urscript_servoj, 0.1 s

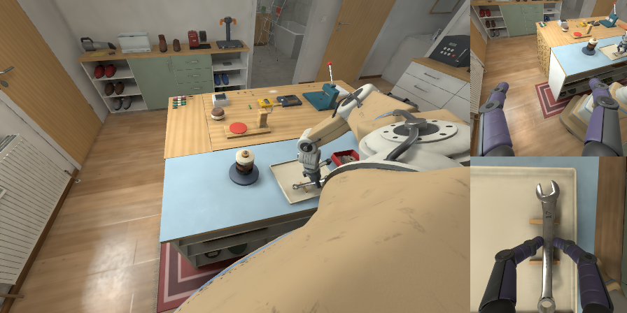R joints 59 67 -124 77 -44 -18 -46, 140 -623 899, -21 -38 -90, -89 46 1, 12, tips 0 -16 146, 0 13 146. L joints 79 110 -61 102 -61 52 153, 296 490 1346, 55 -66 -51, -73 -67 8, 126, tips 0 75 146, 0 -74 147. Torso joints 714. Base. Head -42 48. Camera 56 -27 1584, 50 -45 -74, -67 -74 1
servoj([1.0257, 1.1725, -2.1617, 1.3458, -0.7754, -0.3100, -0.7987]) # right
rq_move(230) # right
set_thumb([0.000, -0.016, 0.146]) # right
set_index([0.000, 0.013, 0.146]) # right
servoj([1.3831, 1.9284, -1.0601, 1.7877, -1.0682, 0.9114, 2.6720]) # left
rq_move(0) # left
set_thumb([0.000, 0.075, 0.146]) # left
set_index([0.000, -0.074, 0.147]) # left
set_torso([0.714])
set_base([0.000, 0.000, 0.0000])
set_head([-0.7316, 0.8458])

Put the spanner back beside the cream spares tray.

servoj([0.9796, 1.1315, -2.1633, 1.2911, -0.7336, -0.2924, -0.7936]) # right
rq_move(254) # right
set_thumb([0.000, -0.004, 0.141]) # right
set_index([0.000, -0.008, 0.136]) # right
servoj([1.3838, 1.9291, -1.0606, 1.7888, -1.0678, 0.9116, 2.6725]) # left
set_base([0.000, 0.000, -0.0002])
